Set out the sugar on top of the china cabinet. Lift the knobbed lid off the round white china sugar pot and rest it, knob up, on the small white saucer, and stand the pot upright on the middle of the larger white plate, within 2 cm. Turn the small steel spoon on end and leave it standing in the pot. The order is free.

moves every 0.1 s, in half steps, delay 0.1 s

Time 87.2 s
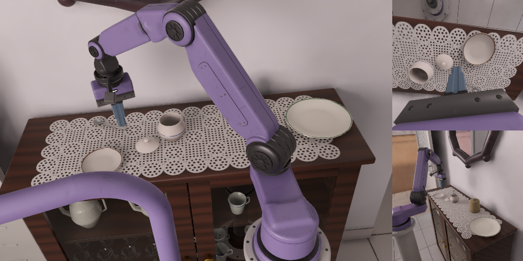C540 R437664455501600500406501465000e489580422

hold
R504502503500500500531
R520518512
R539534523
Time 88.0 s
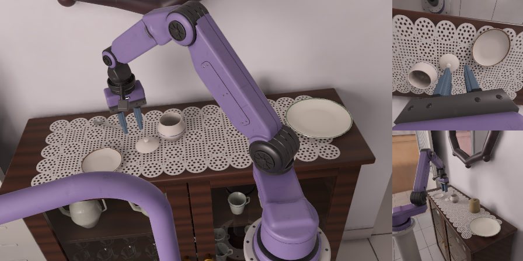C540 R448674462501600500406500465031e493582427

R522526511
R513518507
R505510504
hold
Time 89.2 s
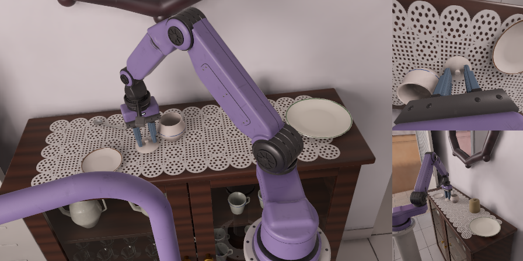C540 R452688465500600500406500465031e491587432

hold
R500500500500500500469
hold
hold
hold
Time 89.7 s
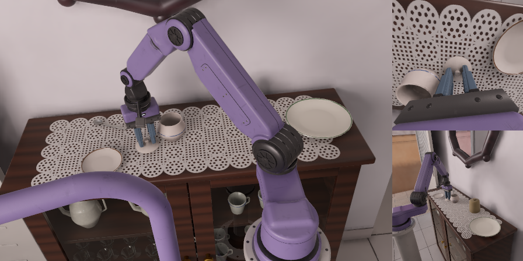C540 R452688465500600500406500465013e491587432

hold
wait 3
R500482500
R495460498
R469454484
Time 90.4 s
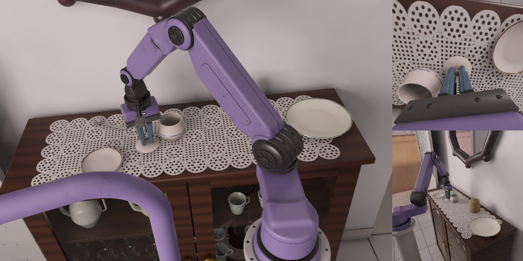C540 R452685465500600500406500465012e492585430

R444458466
R428474456
R421490455
R423500456
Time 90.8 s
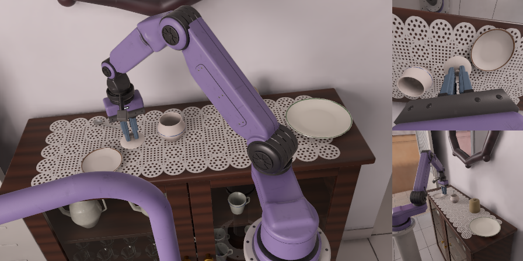C540 R439678457501600500406501465012e484584425

R434504460499500503500
R445508468
R456510475
R471514483
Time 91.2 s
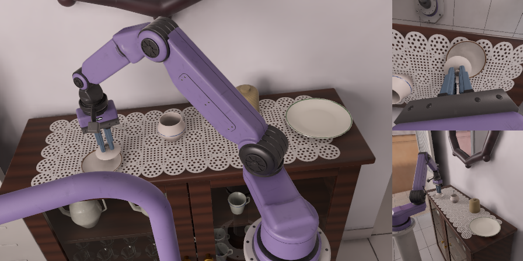C540 R425679449500600500406500465012e476588421

R485514492
R496510497
hold
hold
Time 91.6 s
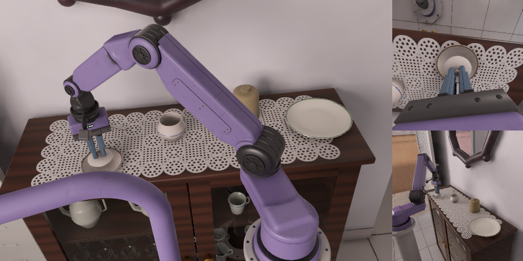C540 R422682447500600500406500465012e474589421

hold
R500510500
R501520502
R501520502
R501516502
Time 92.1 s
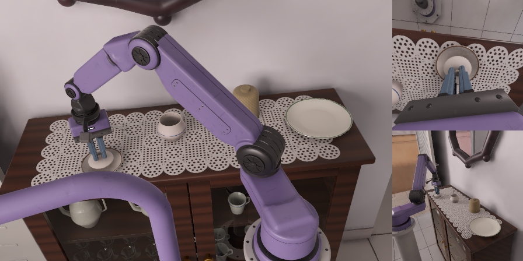C540 R422684447500600500406500465012e473591422

hold
R500502500
hold
hold
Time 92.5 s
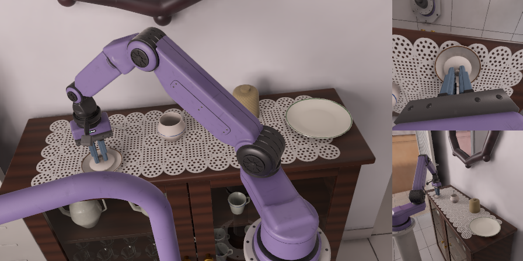C540 R422686447500600500406500465012e472591422

hold
R500502500500500500523
hold
hold
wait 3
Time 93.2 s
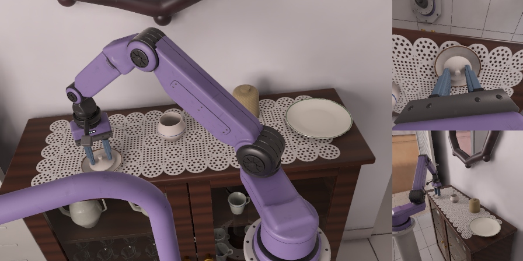C540 R422686447500600500406500465035e472591422

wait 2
R500480500
R503458501500500500540
R517438507500498500540e534474496
R536428517500498500540
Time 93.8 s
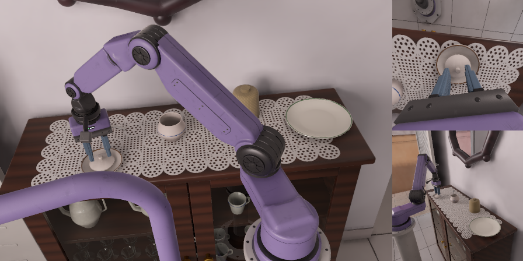C540 R423680448500600500406500465035e476587421

R559438531500498500540
R576460539499496498540
R583478547499496498522
R583490552500496500500
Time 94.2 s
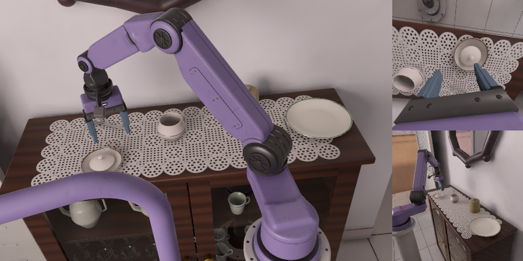C540 R437668455500600500407500462077e490580423

R584498554500496500500
R584500554
R579504549500498500500
R573506541500496500500
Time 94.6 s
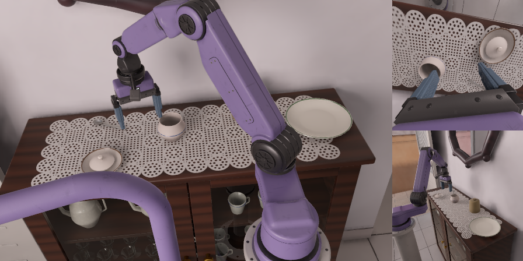C540 R456667467500600500408499460094e501578427

R561508531
R549510524502498499500
R532512515
R518514509
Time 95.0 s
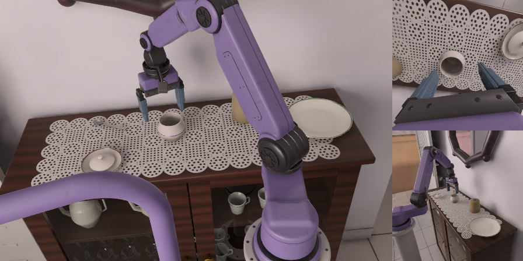C540 R468669473500600500409500458094e507577430

R509510504
hold
hold
hold
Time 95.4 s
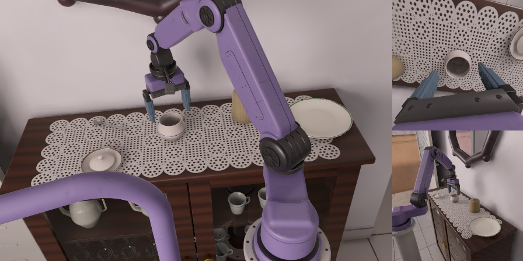C540 R470671474500600500409500458094e507578430

R500526500
R500552500
R500560500
R499554498
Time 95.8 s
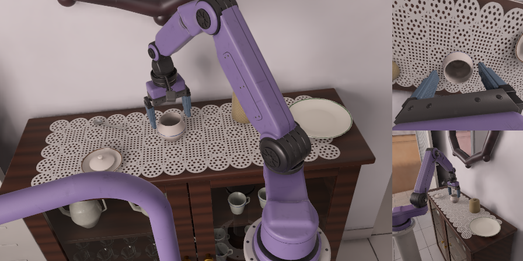C540 R470680474500600500409500458094e504581434

R500542500
R500528500
R500514500
hold
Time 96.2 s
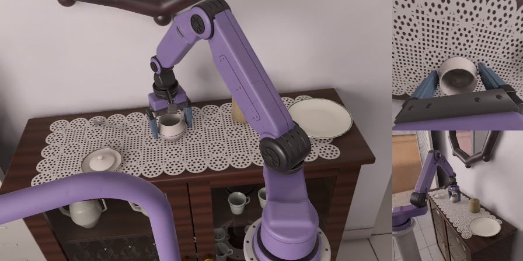C540 R470687474500600500409500458094e502584436

hold
R500498500500500500460
R500498500500500500460
R500500500500500500460
hold
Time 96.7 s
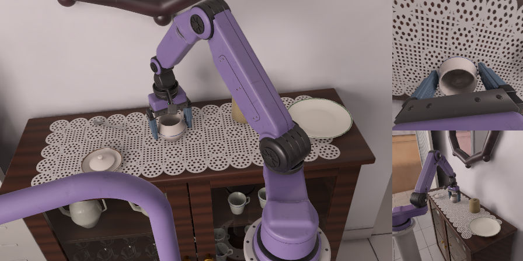C540 R470687474500600500409500458076e502584436

R500500500500500500460
R500500500500500500490
R500500500500500500490
R500500500500500500490
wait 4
R500484500
R505464497
R527448491
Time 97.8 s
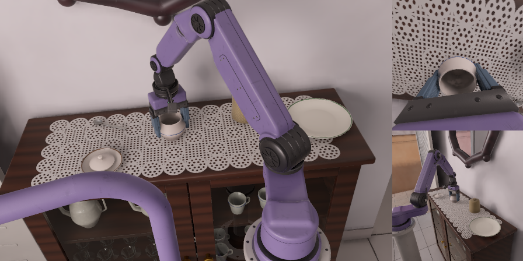C540 R470683474500600500409500458076e504582434

R555440481
R576454472e570462462
R588474466
R594486468
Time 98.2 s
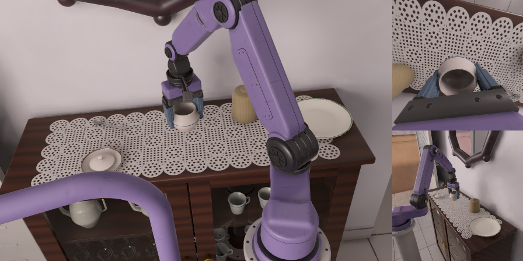C540 R486674468500600500409500458076e518574426

R595490471
R597496475
R600498480
R601498486
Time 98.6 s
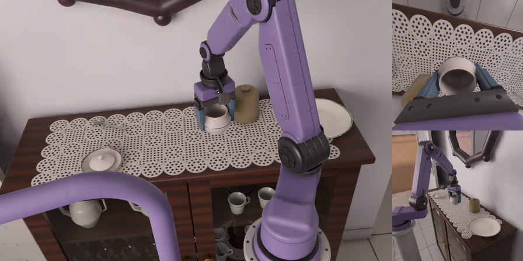C540 R508673462499600500409500458076e532569420

R599498492
R599498501
R599498510
R599498514499500498500
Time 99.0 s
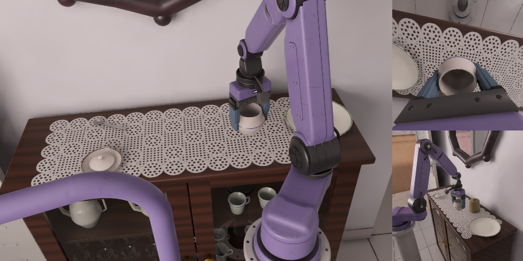C540 R530673462499600500409499458076e543568417

R599498521
R596498529e532504518
R594498535e526506525
R590500539e529510530
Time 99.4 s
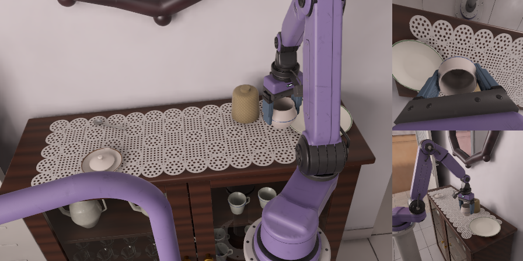C540 R552673468499600500409499458076e551569420

R589502542e534516534
R582506541e534520536
R572512539e531522538
R559516532e527522535
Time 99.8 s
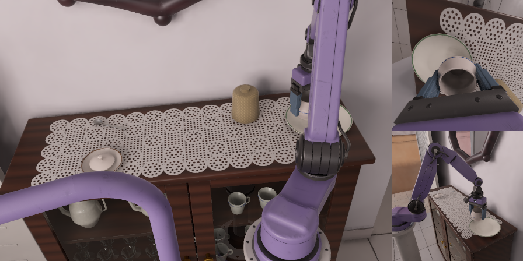C540 R570675477500600499409499458076e559573428

R542518525
R525518518
R512516510
R504510503
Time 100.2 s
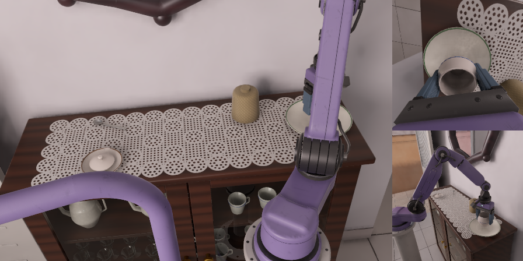C540 R577680481500600500409500458076e563577433

hold
R500498500
hold
R500500500
R497510499
R497518499
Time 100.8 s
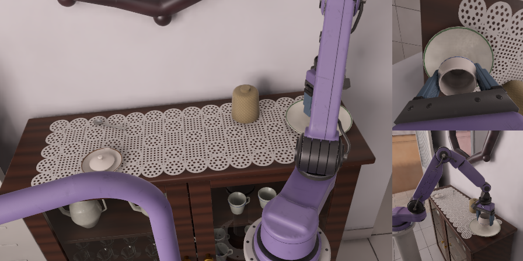C540 R577681481500600500409500458076e563578434

R497518499
R500512500
R500506500
hold
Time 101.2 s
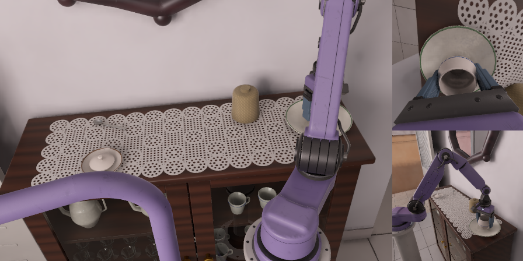C540 R577685481500600500409500458076e564579436

hold
R500502500500500500518
hold
hold
hold
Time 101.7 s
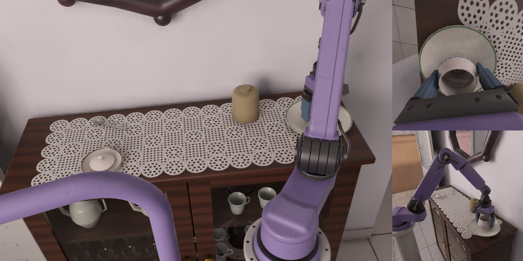C540 R577685481500600500409500458094e564579436

hold
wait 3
R500482500
R500462500
R500446500
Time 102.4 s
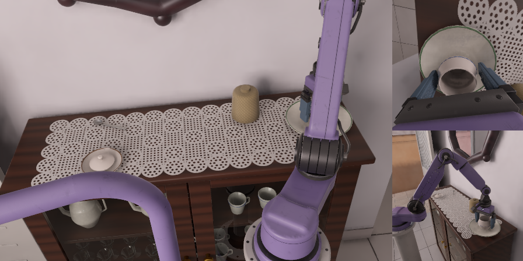C540 R577682481500600500409500458094e563577434

R495440498
R465442489500498500500
R433450478500496500460
R414468472500492500460
